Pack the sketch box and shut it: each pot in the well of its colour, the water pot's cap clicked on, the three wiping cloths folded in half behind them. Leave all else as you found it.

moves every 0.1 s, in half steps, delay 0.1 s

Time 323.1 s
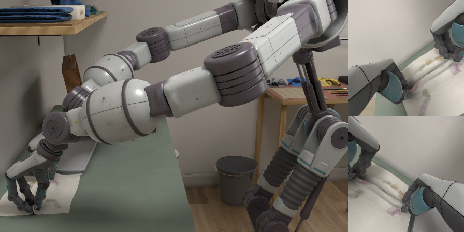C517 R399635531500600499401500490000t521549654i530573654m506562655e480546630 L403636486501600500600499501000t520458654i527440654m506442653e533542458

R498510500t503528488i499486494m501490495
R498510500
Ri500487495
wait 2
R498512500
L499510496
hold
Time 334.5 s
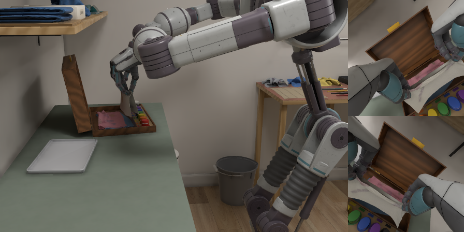C517 R436598709500600500404500472000t522552653i530570653m506561655e558512770 L449599665501600500598499520000t521457654i528440654m506442653e489547554

hold
R500504500 L500502500
R500508500 L500506500
R502514500 L502514500
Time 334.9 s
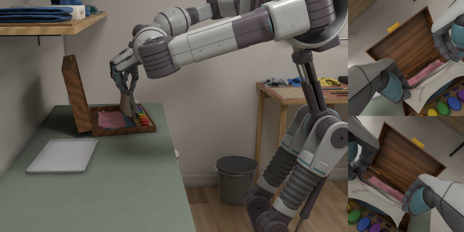C517 R436598709500600500404500472000t522552653i530570653m506561655e558513770 L450599665501600500598499520000t521457654i528440654m506442653e489547554

R504518501500500502500 L502520500
R502524500 L500524500
R498528500 L498526500e502506500
R492528499498500500500 L492526497
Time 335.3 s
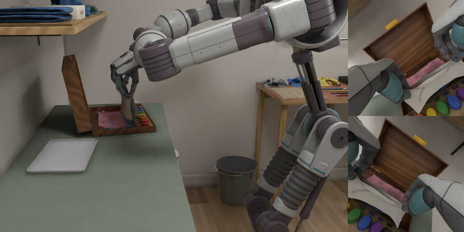C517 R436603709499600500404499472000t522552653i530570653m506561655e557513770 L450604665501600500598499520000t521457654i528440654m506442653e490549554

R488526498 L488526496
R486522498 L485524495
R485520495 L484522497
R483518495 L483518495
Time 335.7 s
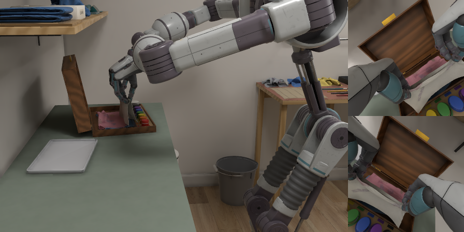C517 R434608709499600499404499472000t522552653i530570653m506561655e554514768 L447609664501600500598499520000t521457654i528440654m506442653e490551554

R481520495 L483520495
R478520496 L479520494
R479520494 L479520494
R476520496 L477518494
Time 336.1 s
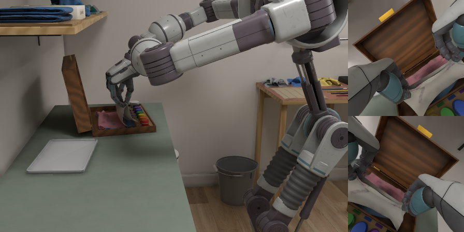C517 R430612708499600499404499472000t522552653i530570653m506561655e549515767 L443613663501600500598499520000t521457654i528440654m506442653e491552554

R477520494 L477520494e500498500
R477520494 L477520494
R476520496 L477520494
R477522494 L477522494
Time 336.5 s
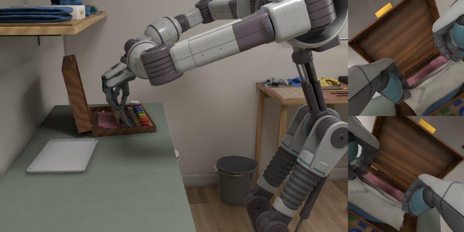C517 R425616706499600499404499472000t522552653i530570653m506561655e543517764 L438617662501600500598499520000t521457654i528440654m506442653e491552554

R477520494 L477520494
R475518494 L475518494
R476520496e468502485 L477520494
R477520494 L477520494
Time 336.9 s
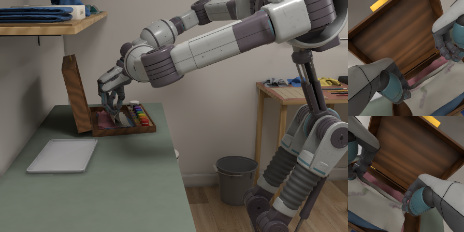C517 R420620705499600499404499472000t522552653i530570653m506561655e537518761 L433621661501600500598499520000t521457654i528440654m506442653e491554555

R477518494 L477520494
R477516494 L477516492
R478516496 L479516492
R478516496 L477516494e499498504
